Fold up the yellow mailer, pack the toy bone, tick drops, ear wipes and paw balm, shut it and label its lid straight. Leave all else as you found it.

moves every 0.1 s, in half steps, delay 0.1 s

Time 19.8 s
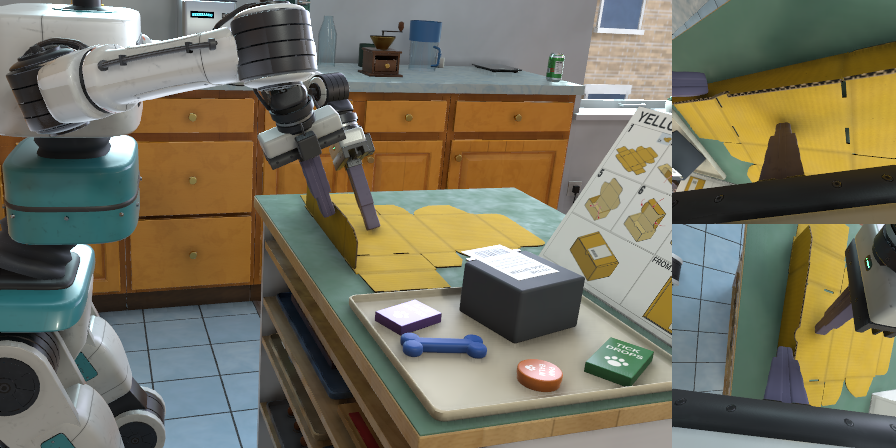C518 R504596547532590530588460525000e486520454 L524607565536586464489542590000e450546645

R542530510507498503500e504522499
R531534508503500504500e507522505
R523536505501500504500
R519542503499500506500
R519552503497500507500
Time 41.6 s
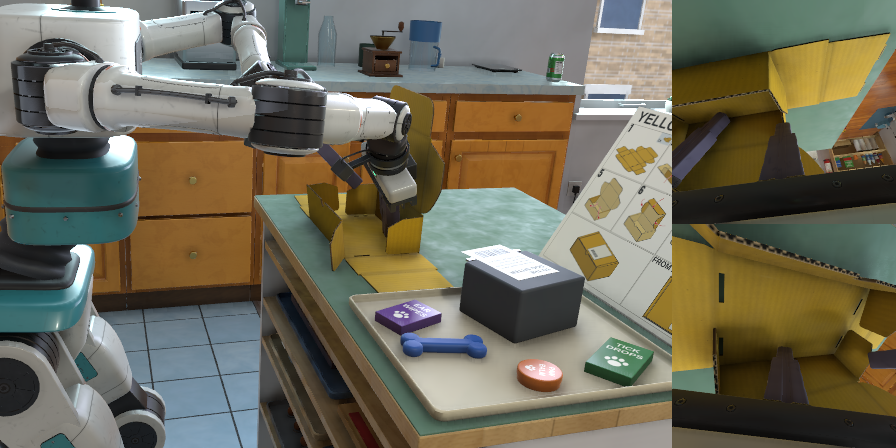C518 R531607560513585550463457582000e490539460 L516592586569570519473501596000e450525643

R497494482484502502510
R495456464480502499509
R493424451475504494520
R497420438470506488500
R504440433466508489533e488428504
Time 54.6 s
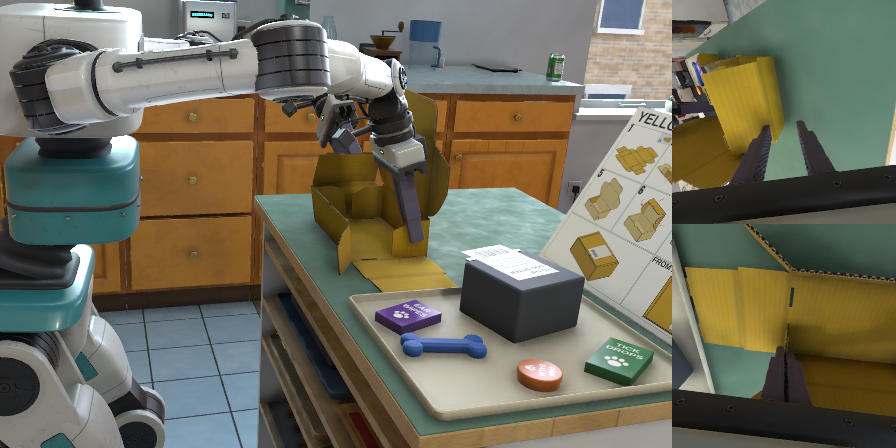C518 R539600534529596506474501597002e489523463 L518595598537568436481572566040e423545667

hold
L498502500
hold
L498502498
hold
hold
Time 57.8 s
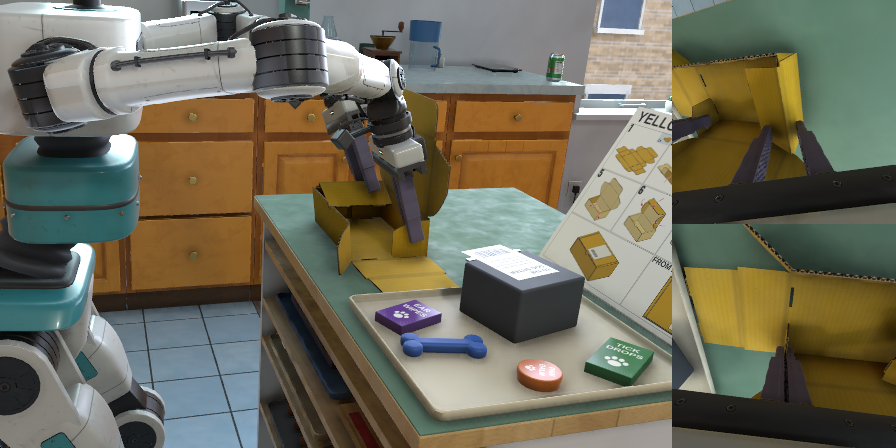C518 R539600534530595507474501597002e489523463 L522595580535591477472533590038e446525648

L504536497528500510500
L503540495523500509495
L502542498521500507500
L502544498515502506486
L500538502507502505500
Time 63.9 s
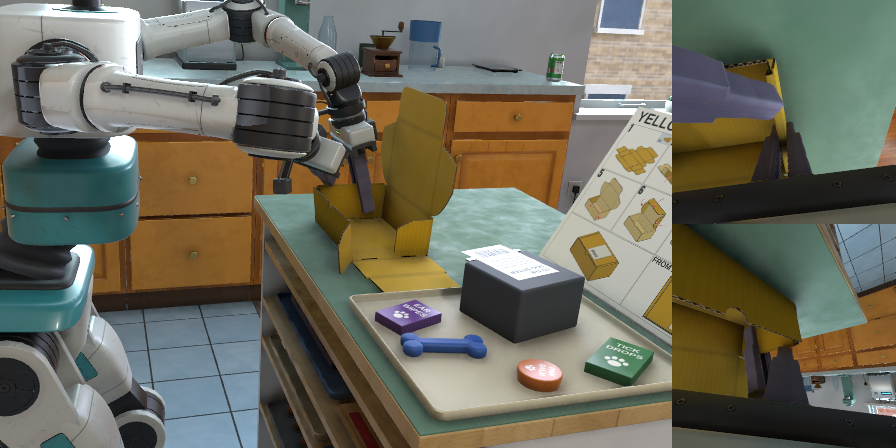C518 R503588577528553580411484542000e486538450 L521604583526596508469500595009e456522633

R507570491
R507570491
hold
hold
hold
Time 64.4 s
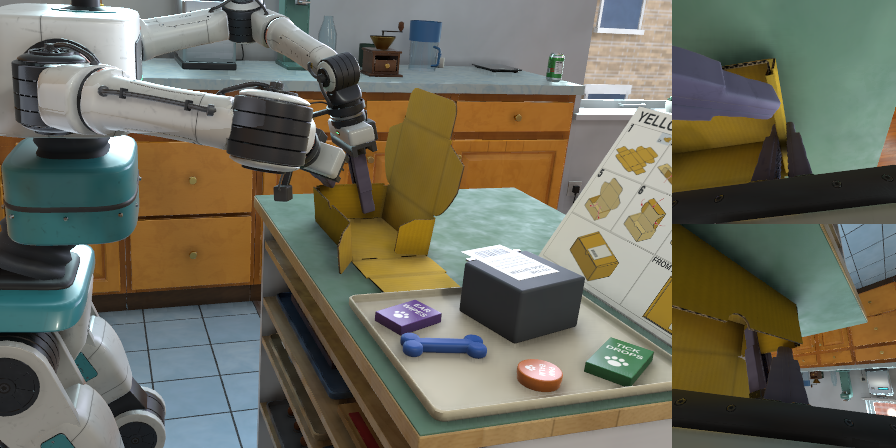C518 R503589577529550582410484541000e486541448 L521604583526596508469500595009e456522633

hold
hold
L504506501500500500500
hold
hold
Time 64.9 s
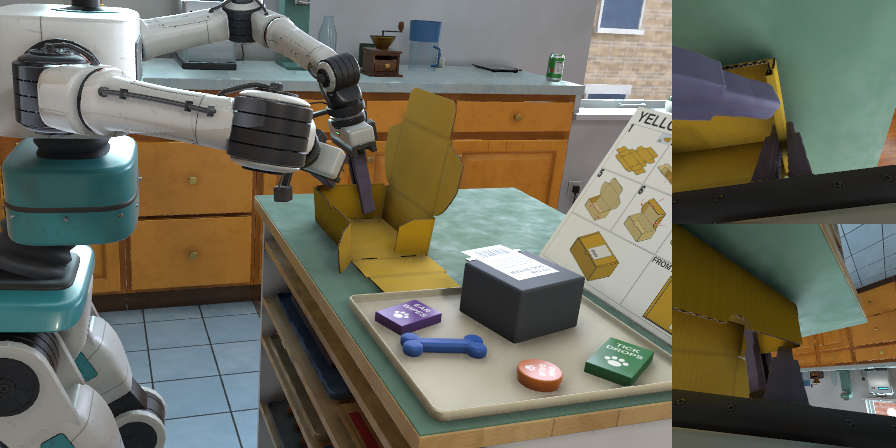C518 R503589577528550582410484541000e486541448 L521604583526596508469500595009e456522632

hold
hold
L504504501
hold
hold
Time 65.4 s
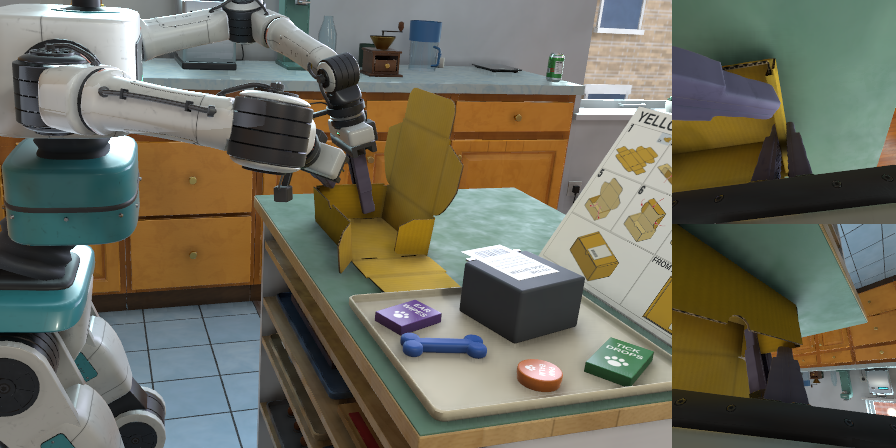C518 R503589577528550582410484541000e486541448 L521604583526596508469500595009e456522633

hold
hold
hold
R505562493 L504504501500500502504
hold
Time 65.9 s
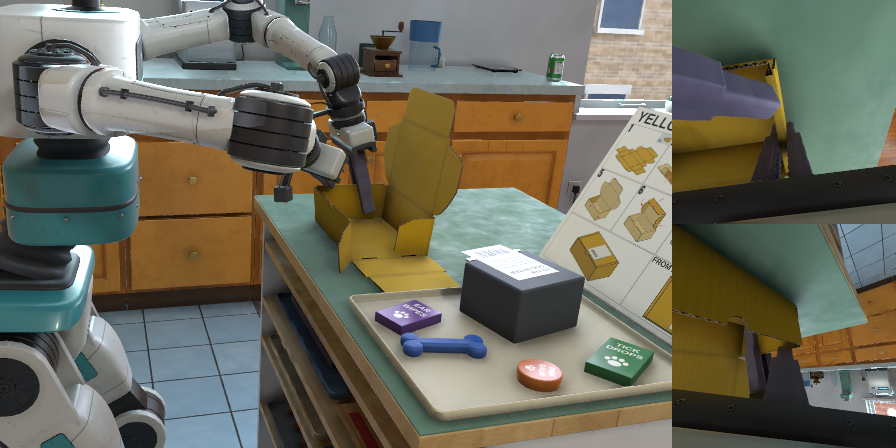C518 R503589577528551582410484541000e486541448 L521604583526596508469500595009e456522633

hold
R505560495
hold
hold
hold
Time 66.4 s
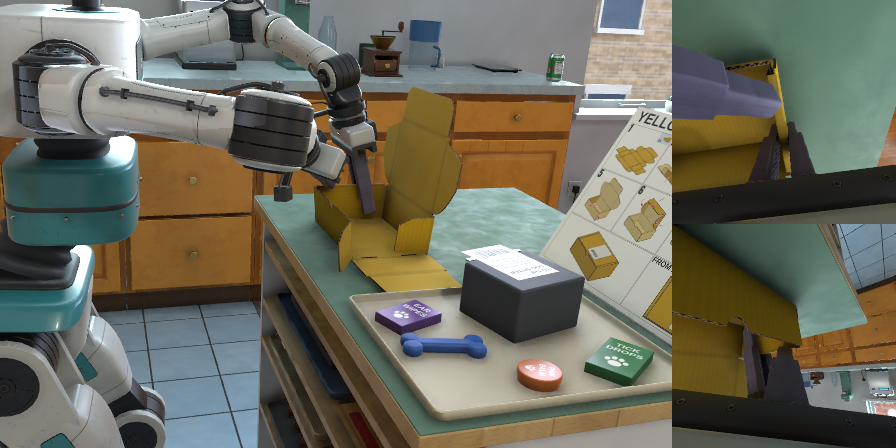C518 R503590577528551581410484541000e486541448 L521604583526596508469500595013e456522632

hold
hold
hold
L507506503
L507506505498502502500
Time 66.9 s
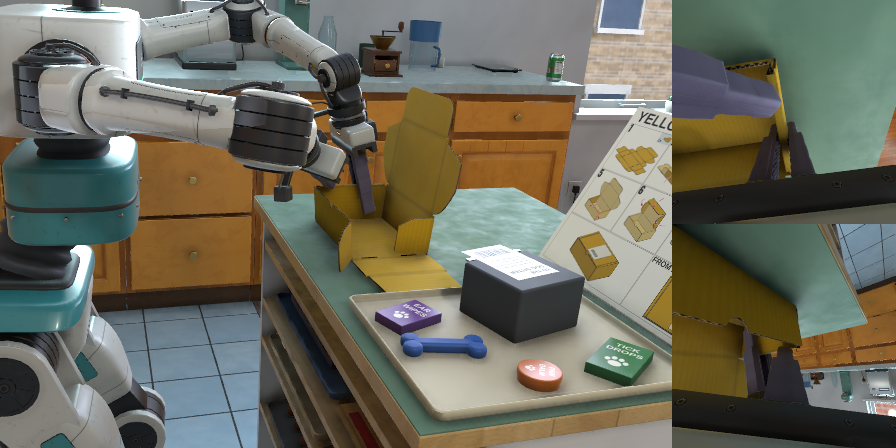C518 R503590577528551581410484541000e486541449 L521604583526596508469500595013e456522632

L507506503
hold
hold
hold
R505540495 L502504502500500500496
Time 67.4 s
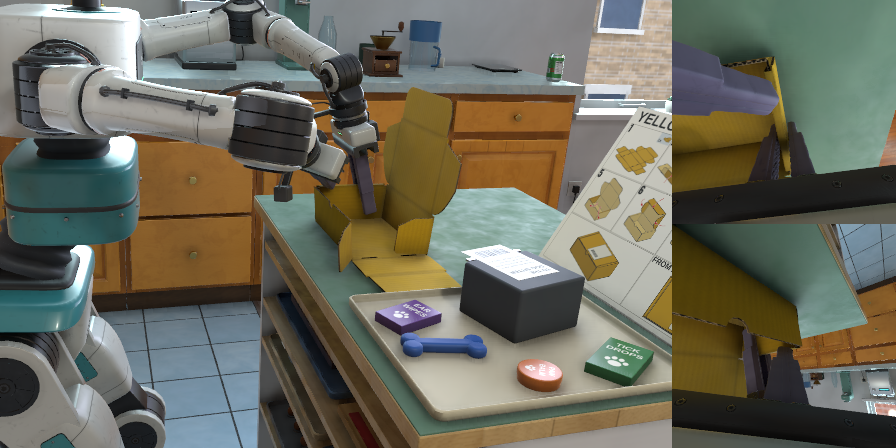C518 R503590577528551581411484541000e486541449 L522605583525597508470500595013e456523632

R504522499 L504504501500500500494
R503504504 L505504503
R502486500490504503500
R501476480490512503500
R501474453486522504500
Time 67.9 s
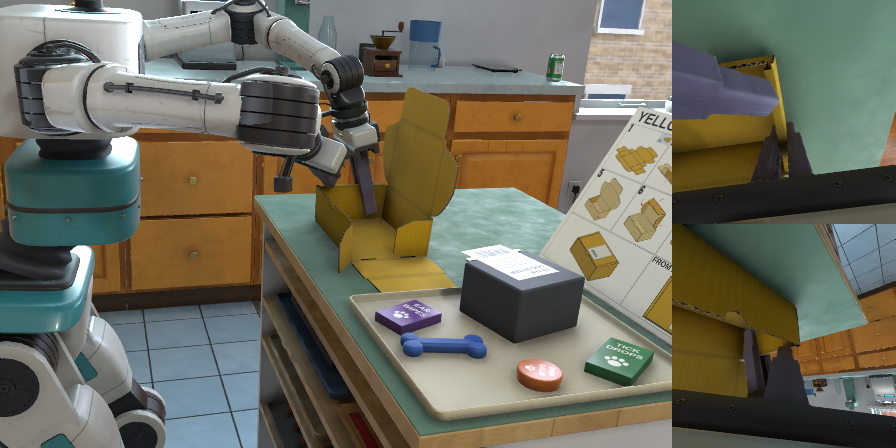C518 R503589577528556578412483544000e487536451 L522605584525596508470500595009e456523632

R502482427483532508500 L496506501500500500497
R498488415480536513500e484458476 L494510501500500500497
R493496408477538520500e483452482 L493510507
R486506405473538524500e484456486 L490510516
R482510404471538526500e484460490 L491510523
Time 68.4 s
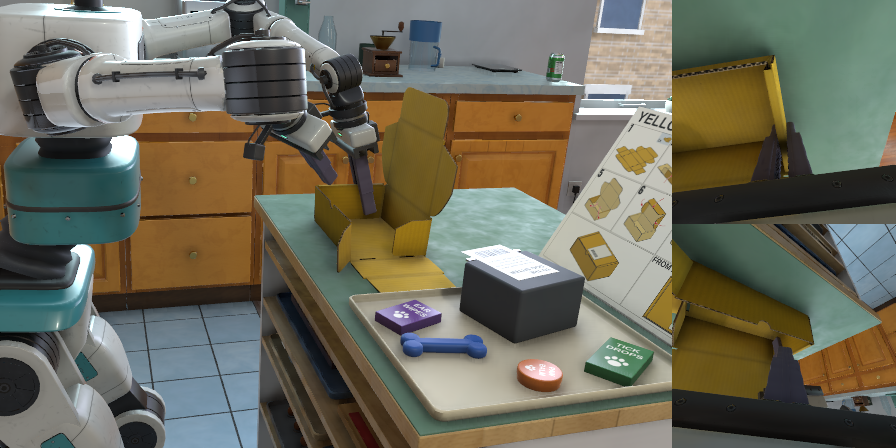C518 R502584558541571558429484569000e483526445 L522605584525596507470501595009e456522633

R480510404472538528500 L492510525
R478508404472538530500 L492510525
R479506410474536528500 L491510523
R486504443482522519500 L494510517
R495502480491508507500
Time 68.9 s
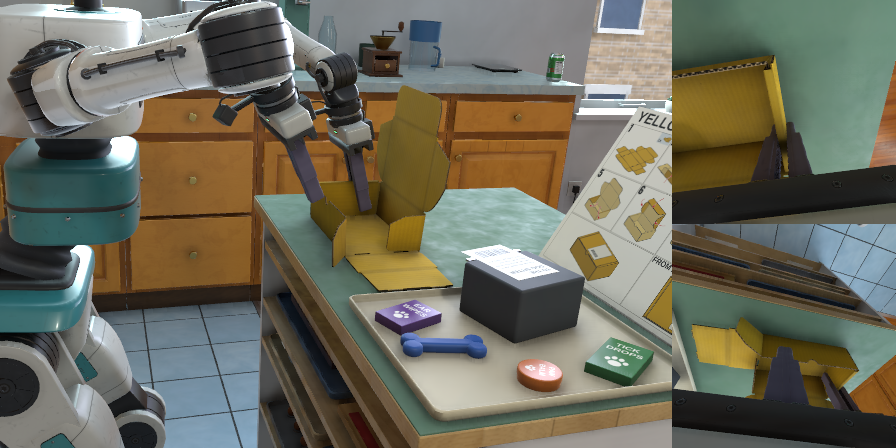C518 R497585533534590525461490591000e479518441 L520605589525596507470501595009e453522638

R502502498
hold
R502506498500500502500
R506530489501500508500
R511554480502500516500
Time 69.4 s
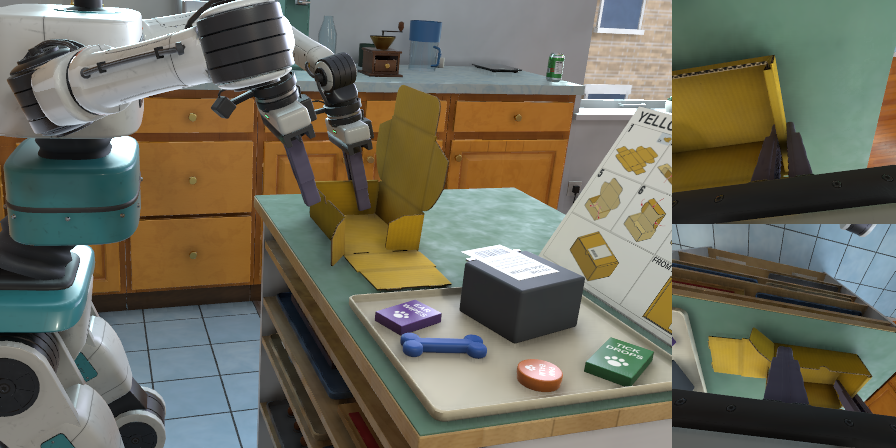C518 R496586530532592521464492593000e479517441 L520605590525596507470501595009e452522638

R515564476503498520500
R513560476503498520500e490530475
R508538485502500512500
hold
hold
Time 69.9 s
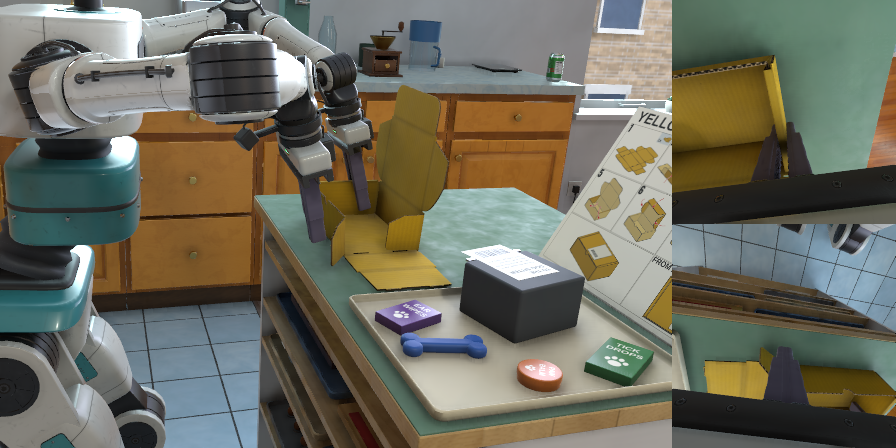C518 R499599524518596523465484592000e477526435 L520605590525596507470501595009e452522638

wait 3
R500500502
hold
hold
R500500500
hold
R504500499
R525506492500500502500
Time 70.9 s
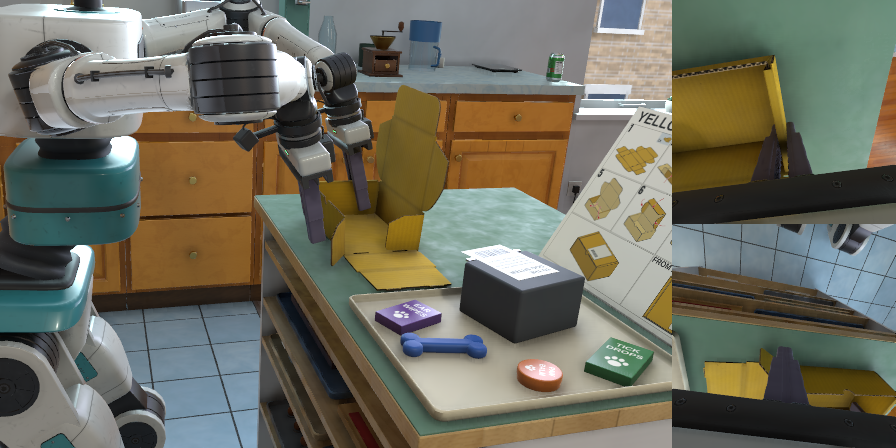C518 R499599524518596523465484593000e477525435 L520605590525596507470501595009e452522638

R546510483501502504500
R560508483501502506500
R565504489501500510500
R563502505503498518500
R557500520506498525500
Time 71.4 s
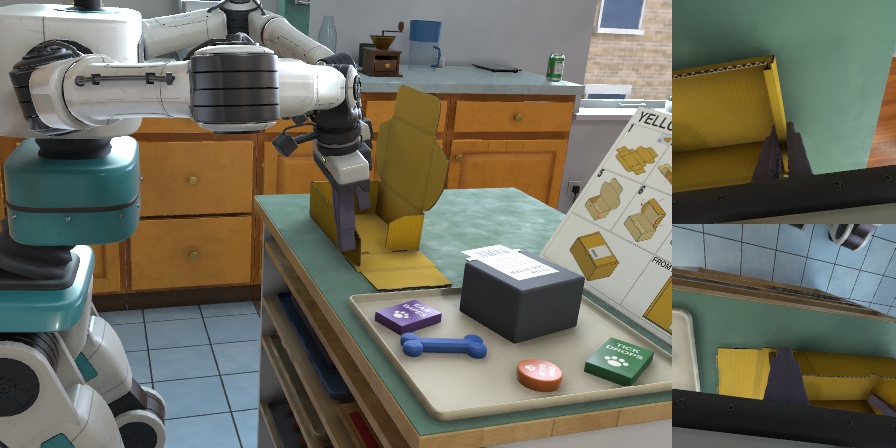C518 R512601521511597524467481592000e477528435 L520605590525596507470501595009e452522638

R546500540504498528500
R532502554501500524500
R515502564502500514500
R497502565505500505500
R480500555504502501500e510496529
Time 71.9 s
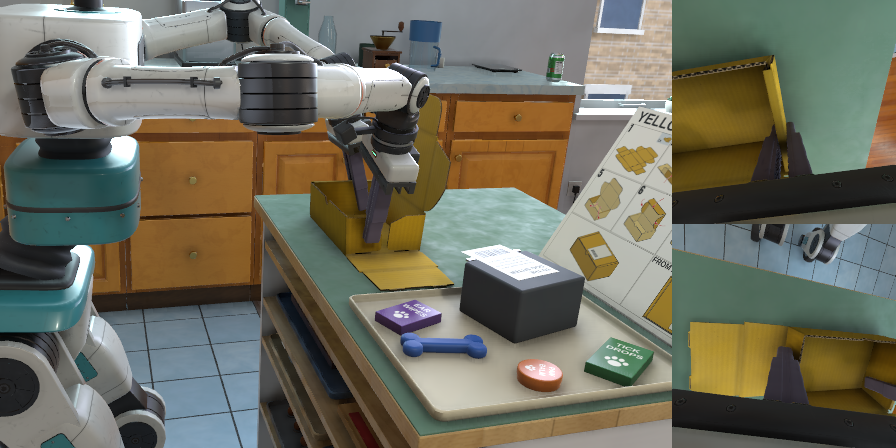C518 R520601534490596527470472591000e487531451 L520605590525596508470500595009e453522638

R468500543504502499500e504492514
R460500530e501492504
R460500520502500500500
R475500510
R490502503
